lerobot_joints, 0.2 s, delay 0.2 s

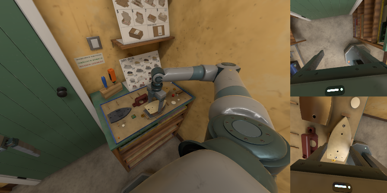R joints 73 69 -82 127 80 -88 -35, 460 -359 79, 1 -1 -100, -100 -7 -1, 93. L joints 74 63 -71 122 87 -98 57, 497 344 142, 0 0 -100, 0 -100 0, 128. Torso joints 732. Base. Head -34 44. Camera 123 -46 620, 59 -40 -70, -56 -83 0
{"right_j1.pos": 73.2, "right_j2.pos": 68.5, "right_j3.pos": -81.8, "right_j4.pos": 127.4, "right_j5.pos": 79.5, "right_j6.pos": -88.0, "right_j7.pos": -35.3, "right_grip.pos": 73, "left_j1.pos": 74.4, "left_j2.pos": 63.2, "left_j3.pos": -71.0, "left_j4.pos": 121.9, "left_j5.pos": 86.7, "left_j6.pos": -97.9, "left_j7.pos": 57.3, "left_grip.pos": 100, "t1.pos": 732.0, "forward.pos": 0.0, "left.pos": 0.0, "turn_left.pos": 0.0, "pan.pos": -34.2, "tilt.pos": 44.3}

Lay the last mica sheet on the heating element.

{"right_j1.pos": 72.5, "right_j2.pos": 68.5, "right_j3.pos": -82.0, "right_j4.pos": 127.2, "right_j5.pos": 78.9, "right_j6.pos": -87.4, "right_j7.pos": -35.4, "right_grip.pos": 68, "left_j1.pos": 74.4, "left_j2.pos": 63.1, "left_j3.pos": -71.0, "left_j4.pos": 121.9, "left_j5.pos": 86.7, "left_j6.pos": -97.9, "left_j7.pos": 57.3, "left_grip.pos": 100, "t1.pos": 732.1, "forward.pos": -0.1, "left.pos": 0.0, "turn_left.pos": 0.0, "pan.pos": -34.2, "tilt.pos": 44.3}
